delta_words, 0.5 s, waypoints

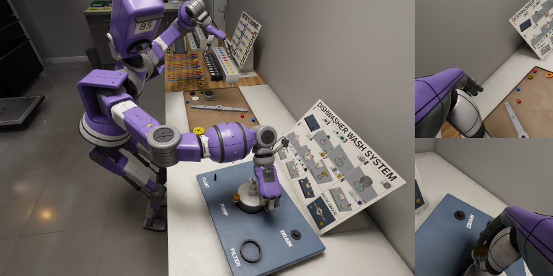R 192 625 389, 0 100 0, 14 0 -99, 16, tips 15 30 124, 24 61 125, 7 62 125, -10 40 64. L 48 397 1066, 0 100 0, -100 0 9, 96, tips 15 12 123, 21 -106 124, 4 -106 125, -13 -107 122. Base. Camera 730, 0 66 75, 100 1 0

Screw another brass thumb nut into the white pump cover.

R up 1 ccw 34 close 15t502525491i498490497m500489495r500500495 L right 0 B500500499
